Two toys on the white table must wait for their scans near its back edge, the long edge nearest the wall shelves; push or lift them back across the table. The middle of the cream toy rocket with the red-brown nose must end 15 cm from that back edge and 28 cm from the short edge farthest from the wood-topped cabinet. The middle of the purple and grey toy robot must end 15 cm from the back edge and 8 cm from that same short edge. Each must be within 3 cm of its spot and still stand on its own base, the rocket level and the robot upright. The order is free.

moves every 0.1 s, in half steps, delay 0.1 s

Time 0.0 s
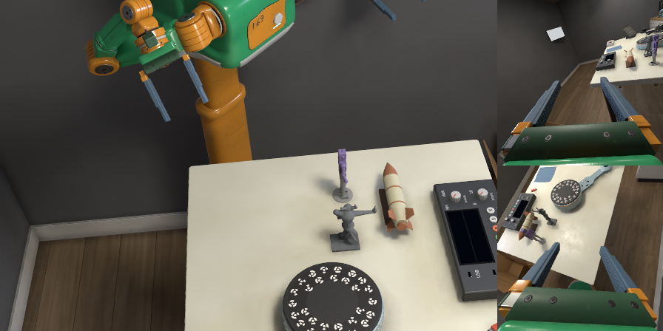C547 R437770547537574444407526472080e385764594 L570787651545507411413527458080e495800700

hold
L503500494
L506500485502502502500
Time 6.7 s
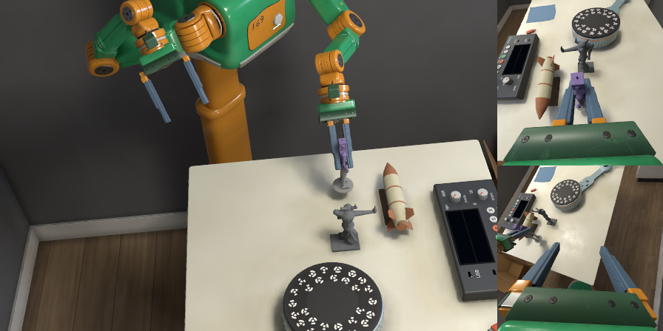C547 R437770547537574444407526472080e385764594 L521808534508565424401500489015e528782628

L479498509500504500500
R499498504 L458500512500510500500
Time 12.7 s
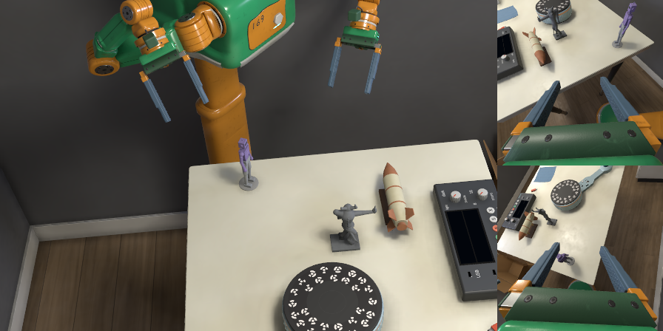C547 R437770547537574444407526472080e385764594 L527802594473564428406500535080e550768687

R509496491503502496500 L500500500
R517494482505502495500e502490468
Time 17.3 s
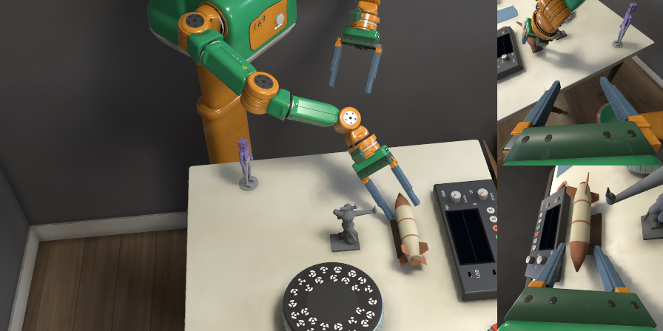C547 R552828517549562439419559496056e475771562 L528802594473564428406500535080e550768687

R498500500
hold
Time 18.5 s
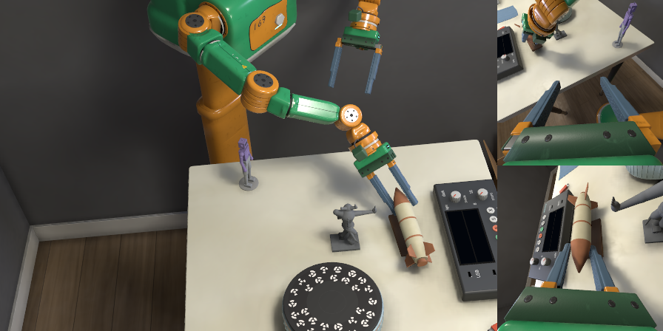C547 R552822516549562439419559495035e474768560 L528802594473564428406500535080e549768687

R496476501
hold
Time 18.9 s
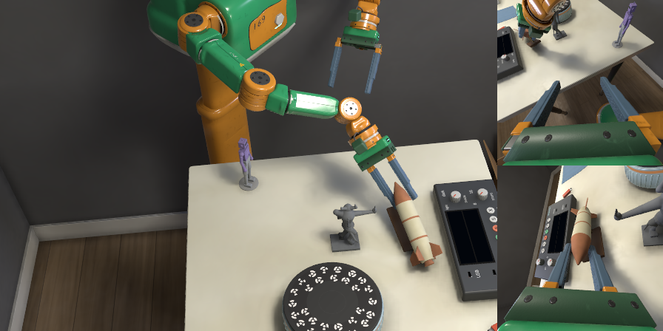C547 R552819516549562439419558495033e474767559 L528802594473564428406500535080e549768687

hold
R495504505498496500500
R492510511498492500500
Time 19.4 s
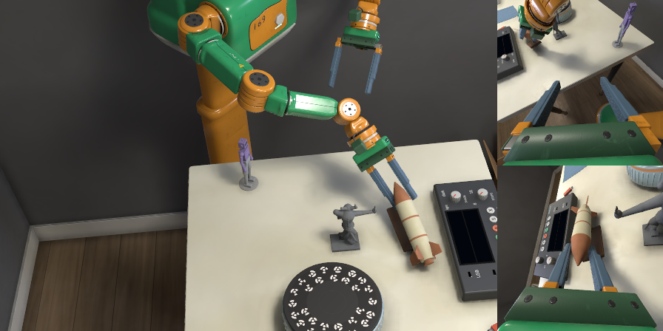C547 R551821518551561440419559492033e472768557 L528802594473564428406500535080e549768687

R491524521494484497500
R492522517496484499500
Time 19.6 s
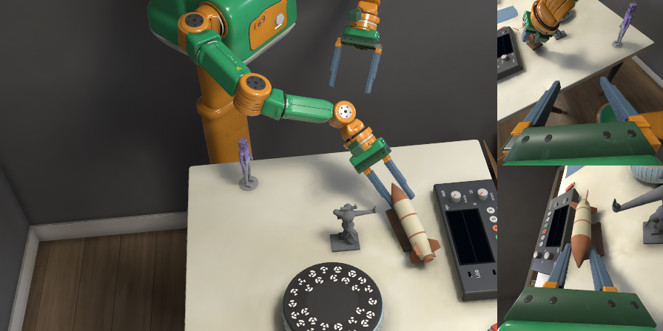C547 R551823520555559442421559485033e469769556 L528802594473564428406500535080e549768687

R492520513496486499500
R492518511496488499506
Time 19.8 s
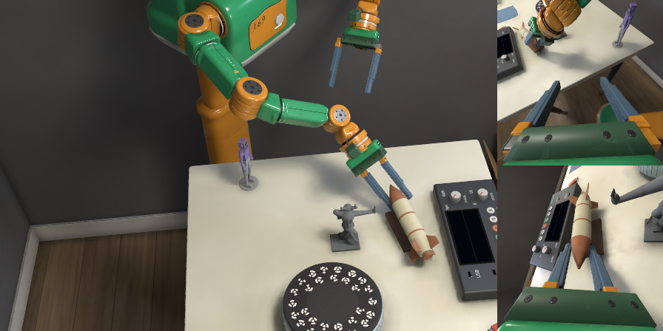C547 R550825522559558444422559480033e467771555 L527802594473564428406500535080e550768687

R494516511498490500500
R495512507498494500523
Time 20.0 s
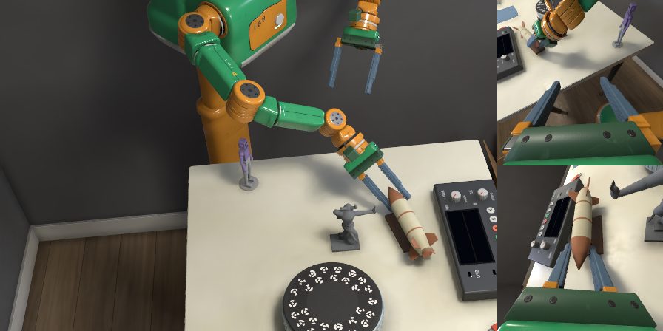C547 R550828523561558446423559476039e466772555 L528802594473564428406500535080e550768687

hold
hold
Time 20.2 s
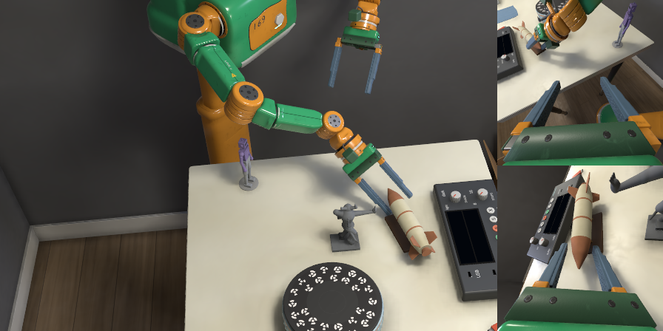C547 R549828523562557446423559474061e466772555 L527802594473564428406500535080e550768687

hold
hold
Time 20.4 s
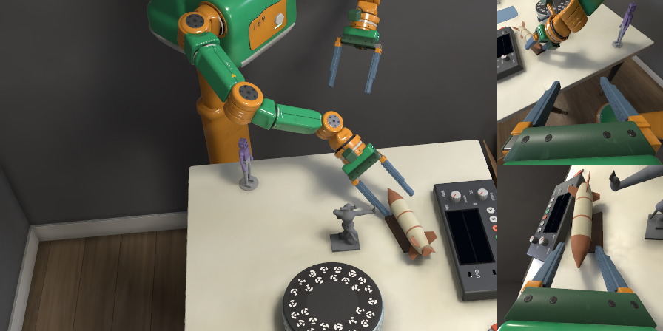C547 R549828523562557446423559474061e466772555 L527802594473564428406500535080e550768687

hold
R499500492500500502500
R501498480499500506497
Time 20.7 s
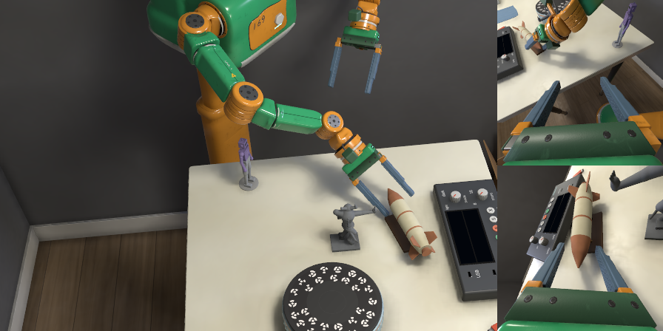C547 R549829523562557446423559474061e466772555 L527802594473564428406500535080e550768687

R505496460497500510500
R509492449494500511497
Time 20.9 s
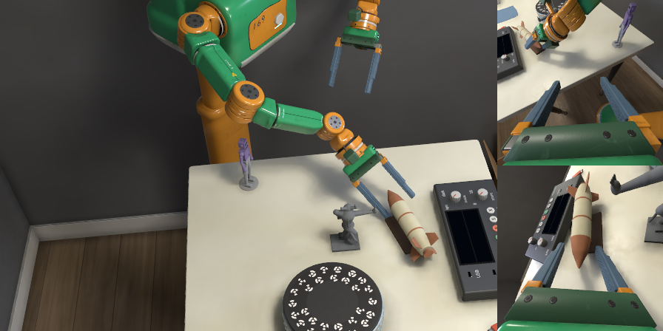C547 R550829520560559446422556474058e468771556 L528802594473564428406500535080e550768687

R509490447496500512500
R506490454497500508500
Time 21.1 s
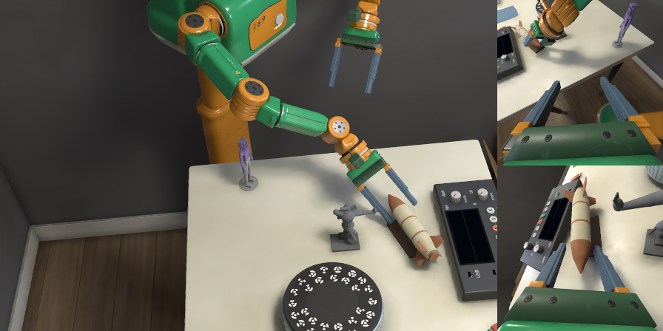C547 R551828514557561445419552473055e472771559 L528802593473564428406500535080e550768687

R505490466
R501492480
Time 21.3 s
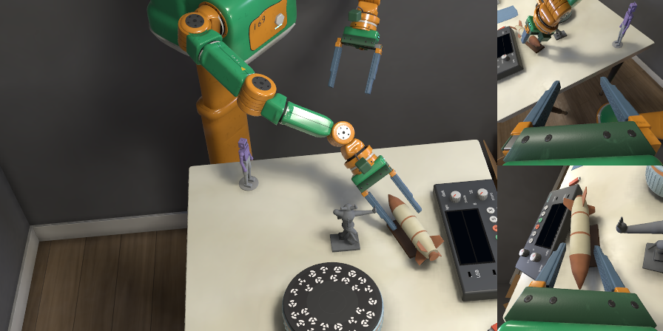C547 R552827509556562445418550472055e475771562 L528802594473564428406500535080e550768687

R497496492
hold
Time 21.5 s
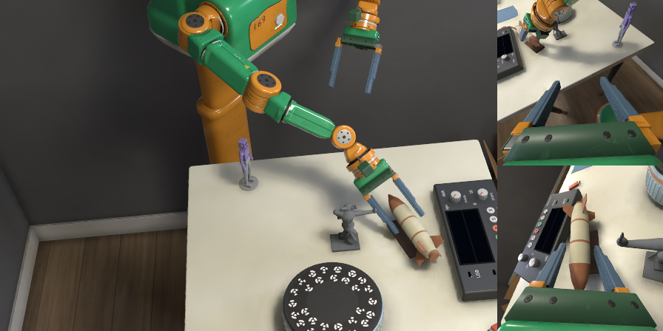C547 R553827508556561445418550472055e477772563 L528802594473564428406500535080e549768687

R496498501
R495498503500502500477
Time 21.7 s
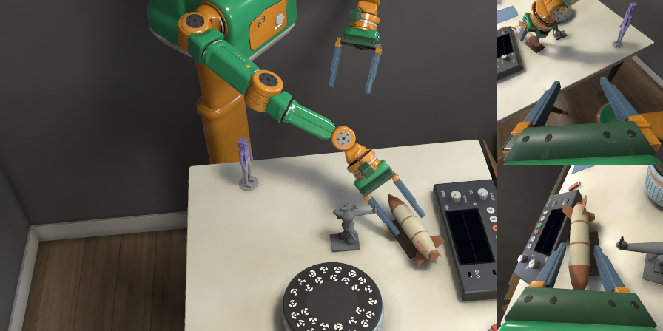C547 R553827507556561444418550472055e477772564 L528802594473564428406500535080e549768687

hold
hold
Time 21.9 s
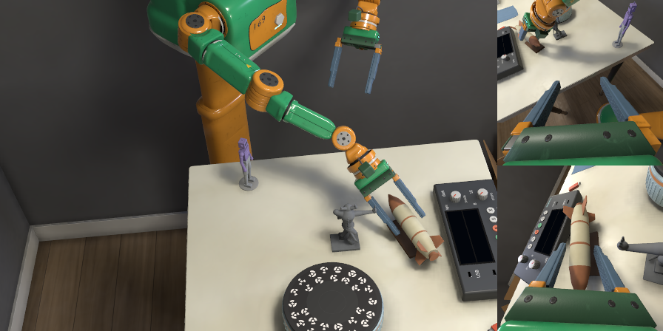C547 R553827507556562444418550473043e477772564 L528802594473564428406500535080e549768687

hold
R495496503
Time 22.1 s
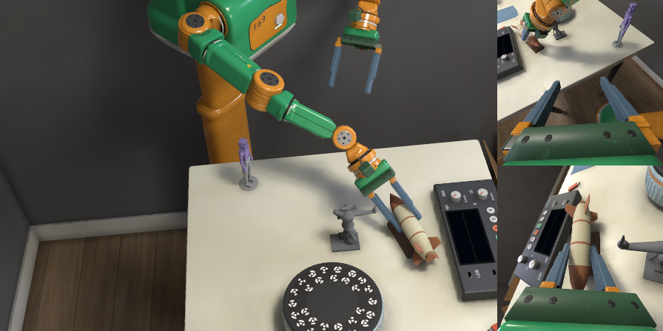C547 R553827507556561444418550473037e477772564 L528802594473564428406500535080e549768687

R495488503500498500494
R495478503
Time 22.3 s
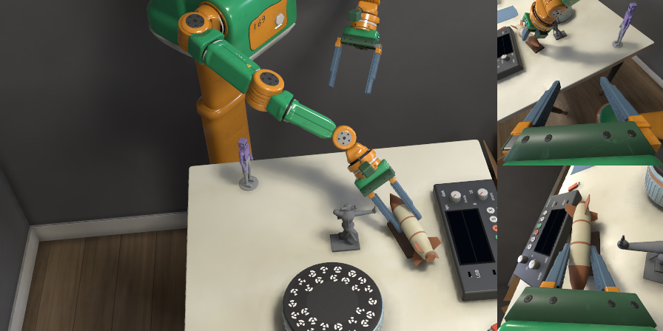C547 R553827507556562444418550473037e477772564 L528802594473564428406500535080e549768687

R494466501
R494458503
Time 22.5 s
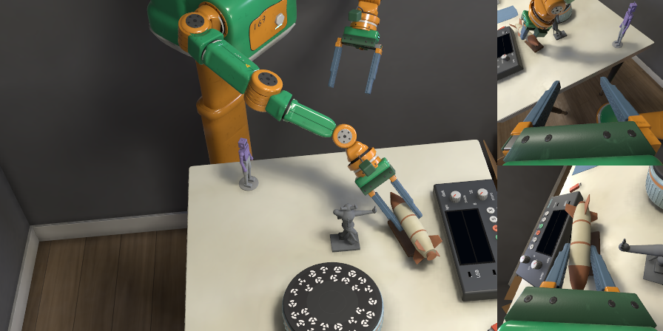C547 R553824507556562445418550472037e475769561 L528802594473564428406500535080e549768687

R494464503
R495476503
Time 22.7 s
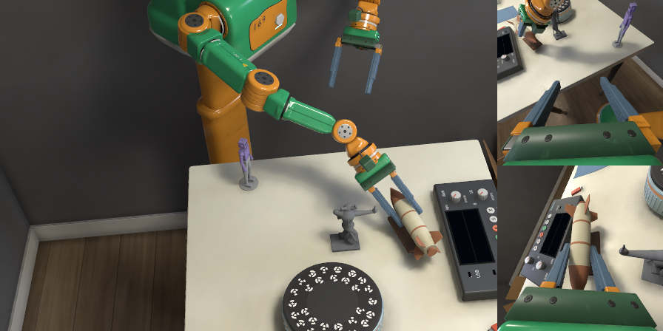C547 R553820507556562444418550472037e474766559 L528802594473564428406500535080e549768687

hold
hold
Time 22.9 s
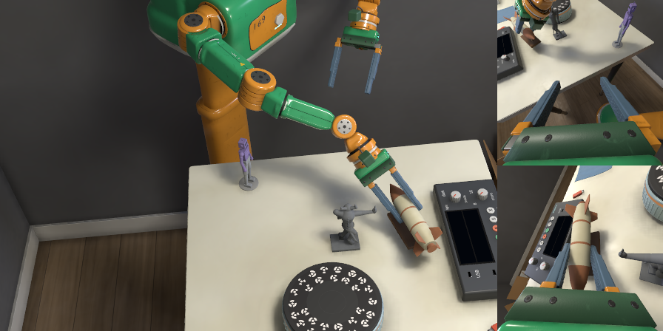C547 R553818507556562445418550472037e474766558 L527802594473564428406500535080e549768687

hold
hold
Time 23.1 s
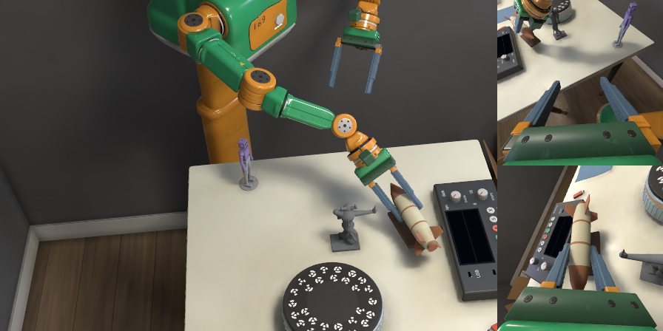C547 R553818507556562444418550472037e474766559 L528802594473564428406500535080e549768687

R494488503
R494474503
R495452503
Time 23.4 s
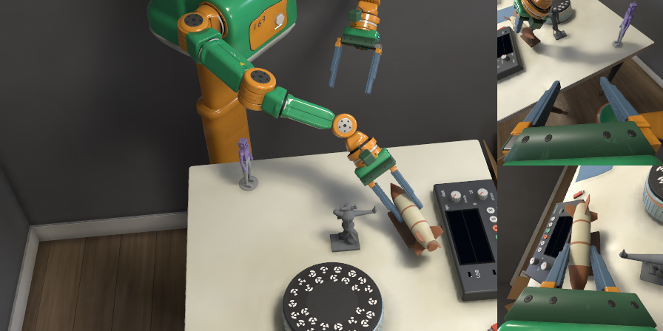C547 R553817507556562445418550472037e473764557 L528802594473564428406500535080e549768687

R495430503e496458487
R494408501e488446486
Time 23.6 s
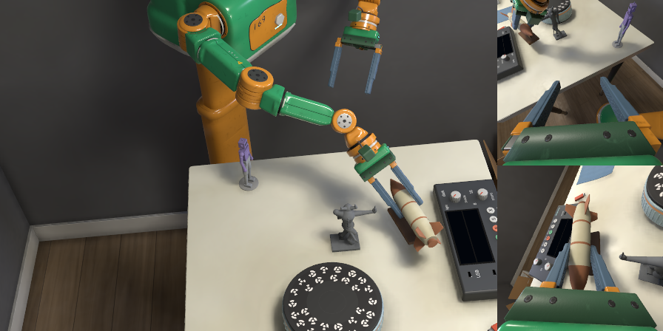C547 R553811508556562445418550472037e472760556 L528802594473564428406500535080e549768687

R490398503498500498500e484442488
R473404502
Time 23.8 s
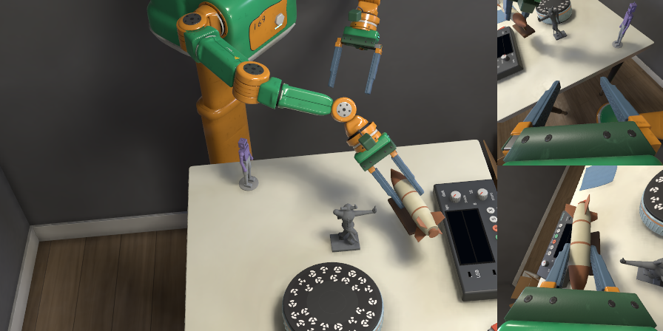C547 R552798508556561444418550472037e470753554 L528802594473564428406500535080e549768687

R452418499500498498500
R424442498
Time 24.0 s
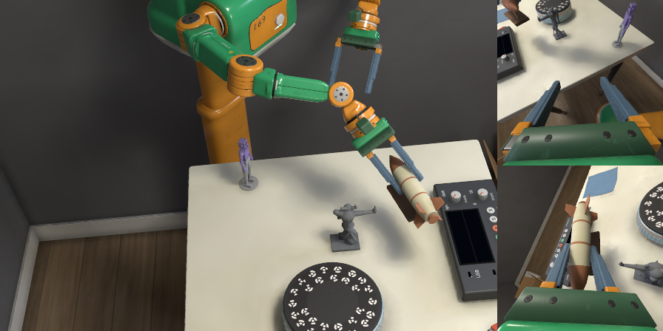C547 R548789508557561445418550472037e464748551 L528802594473564428406500535080e549768687

R402468497500496500500
R390488495500496500500
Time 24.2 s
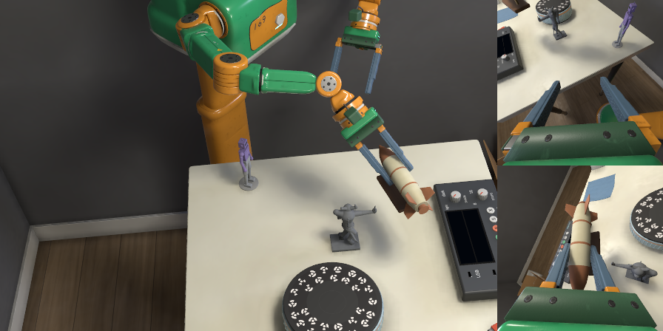C547 R541786507557561445419551471037e453746548 L528802594473564428406500535080e549768687

R385500496500496500500
R383504496500496500500
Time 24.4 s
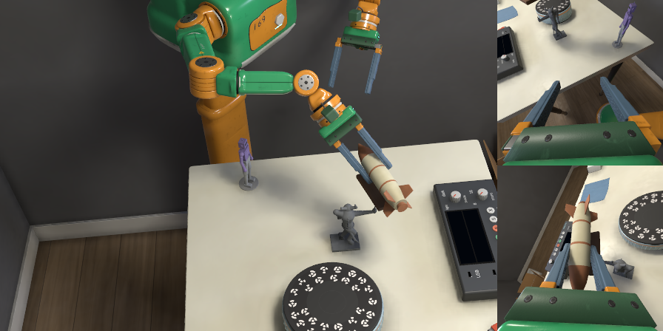C547 R530785507559560446420551470037e441746546 L527802594473564428406500535080e549768687

R385504497502496502500
R385502497502496502500
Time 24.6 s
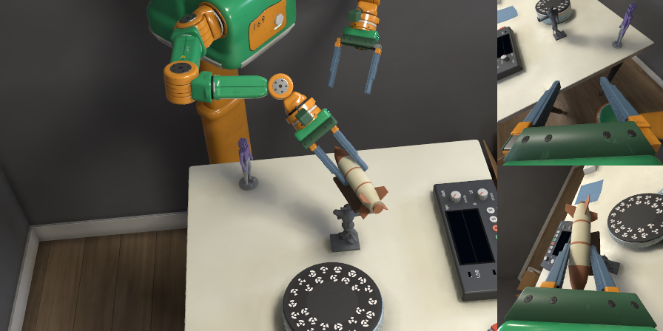C547 R518785507560560447421552468037e428748546 L527802593473564428406500535080e549768687

R385502497
R385508498500498500500
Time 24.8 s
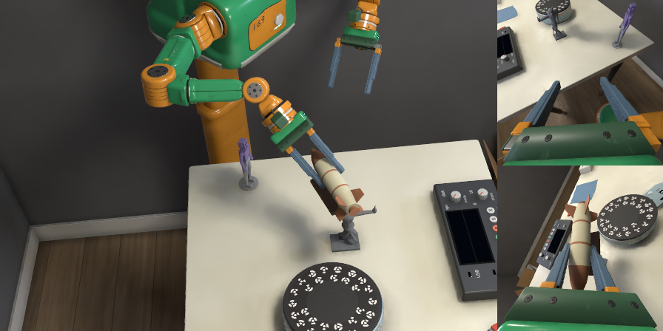C547 R506785506561561449421552467037e417751549 L527802593473564428406500535080e550768687

R387514499500496500500
R391526497
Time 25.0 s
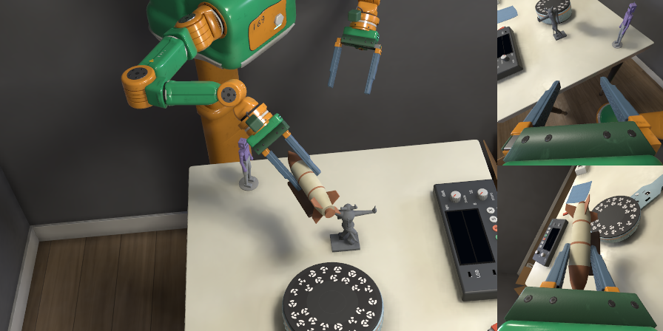C547 R494786506562560449422552466037e407755555 L527802593473564428406500535080e550768687

R396540496502496502500
R407562497e448538557
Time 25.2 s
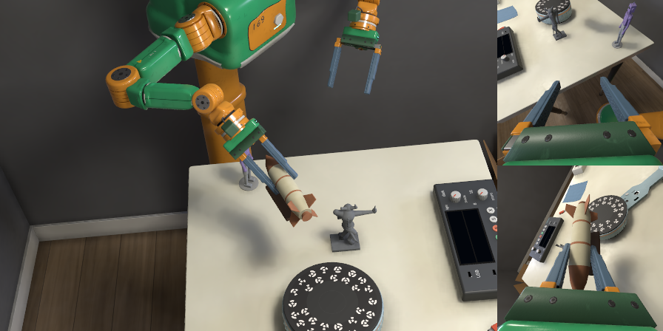C547 R483789506563560450422552465037e399759561 L527802593473564428406500535080e550768687

R420578497500498502500
R439594500500498502500
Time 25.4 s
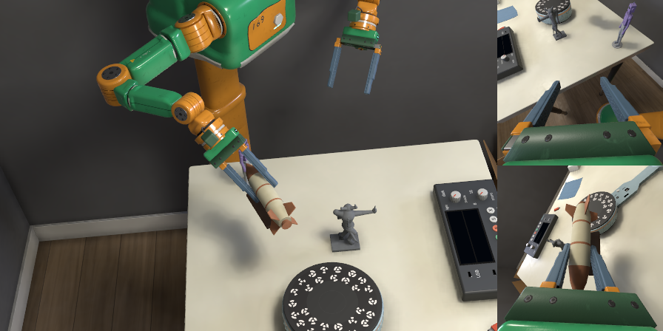C547 R474796506564560452423553464037e395763567 L527802593473564428406500535080e550768687

R456602500
R476596501
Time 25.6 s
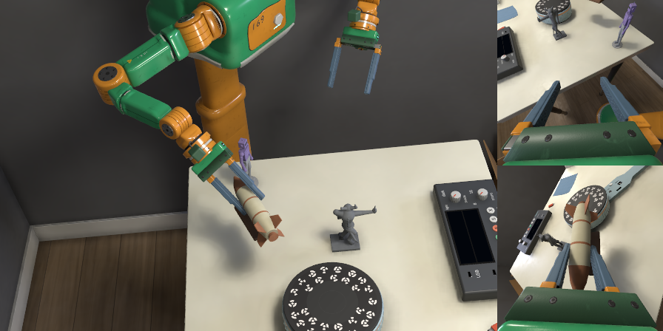C547 R469806505564560452423553463037e394763569 L527802593473564428406500535080e550768687

R488586502
R494568503
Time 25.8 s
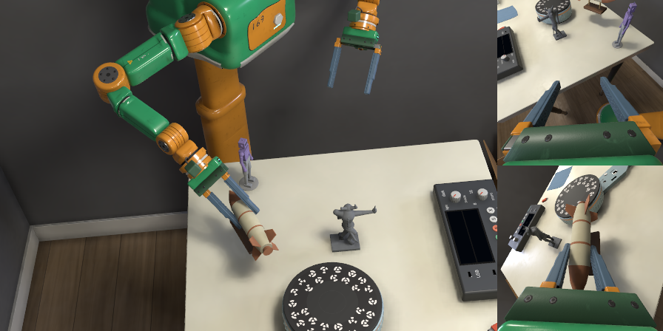C547 R467816505564560452423552463037e395763567 L527802593473564428406500535080e550768687

R495552503
R497534504
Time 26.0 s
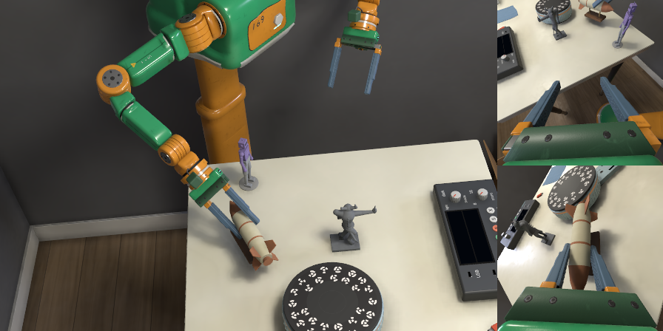C547 R466823505564560452423552464037e397762565 L527802593473564428406500535080e550768687

R499520504e510494483
R501508504500498500500e506494489
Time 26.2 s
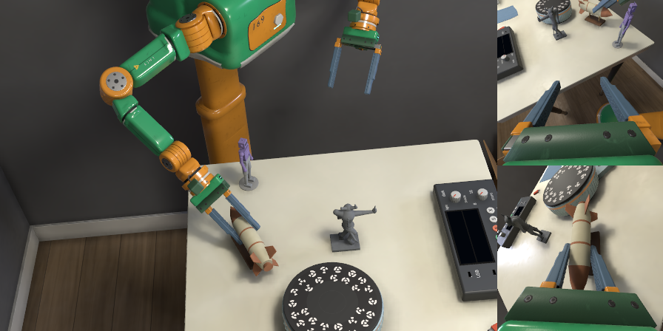C547 R466826505564561452423552464037e398762563 L527802593473564428406500535080e550768687

R499502504e503496494
R499502504500500500500e502498498
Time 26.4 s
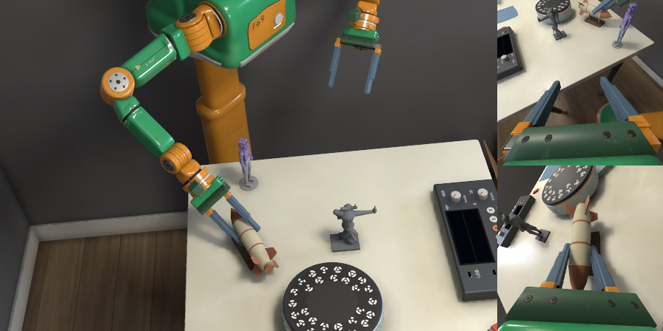C547 R466827505564561453423552463037e398762563 L527802594473564428406500535080e550768687

Re500500498
hold
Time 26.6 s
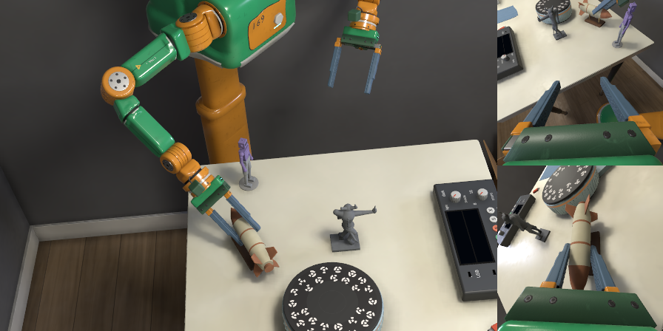C547 R466827505564561453423552463037e398762563 L527802594473564428406500535080e550768687

hold
R500502502500500500519
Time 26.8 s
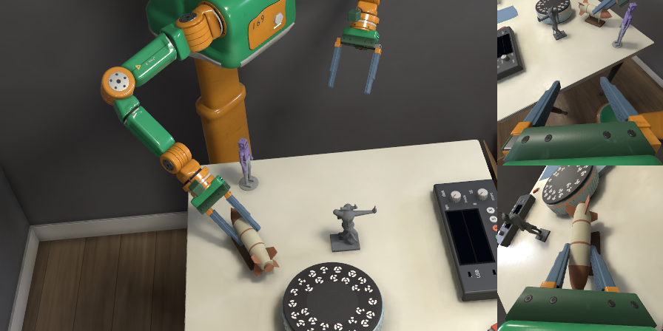C547 R466827505564561453423552463037e398762563 L527802594473564428406500535080e550768687

hold
hold
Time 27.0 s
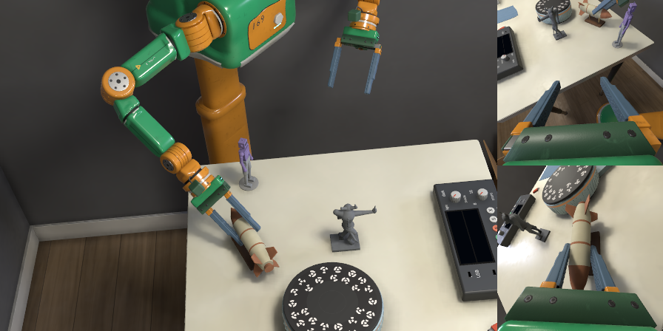C547 R466827505564561453423552463053e398762563 L527802594473564428406500535080e550768687

hold
R497496504
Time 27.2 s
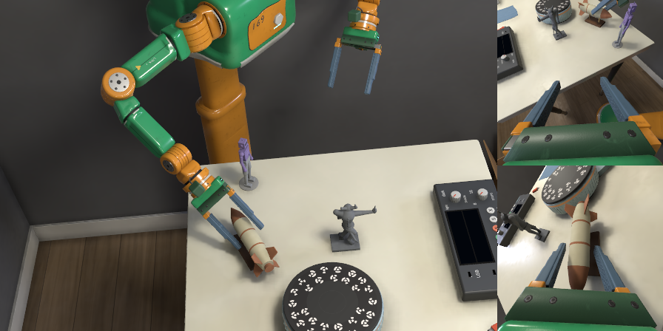C547 R466827505564561453423552463056e398762563 L527802593473564428406500535080e550768687

R493492509
R486486514e488488513 Le502500500
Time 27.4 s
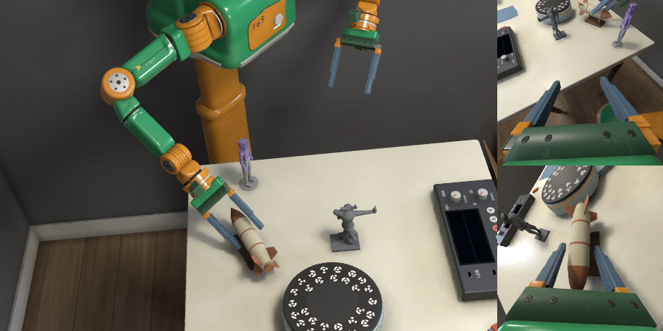C547 R466827506564561453423552463056e397762564 L527802593473564428406500535080e550768687

R471474522500502500500
R459460531500502500505
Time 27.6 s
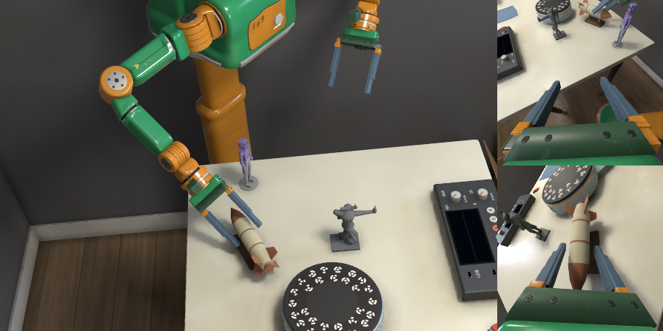C547 R463824507563561452423552464056e395760567 L527802593473564428406500535080e549768687

R452440538e454484568
R454422538500498498516
